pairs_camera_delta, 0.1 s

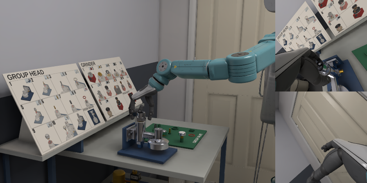R 792 -235 1945, -94 -6 33, 32 -48 82, 96, tips 15 -12 123, 21 106 124, 4 106 125. L 13 102 1260, 0 98 18, 99 2 -10, 35, tips 15 -12 124, 15 -81 125, 6 -44 74. Base. Camera 485, 1 -98 -19

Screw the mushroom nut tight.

R: position x=+0 y=+0 z=+0 | L: position x=-1 y=+0 z=+0 rotation rx=+0.2 ry=-23.2 rz=-3.9 grip=+1 thumb thumb_x=+0 thumb_y=+0 thumb_z=+0 index index_x=+0 index_y=+0 index_z=+0 middle middle_x=+0 middle_y=+0 middle_z=+0 | base forward=+0 left=+0 turn_left=+0.0
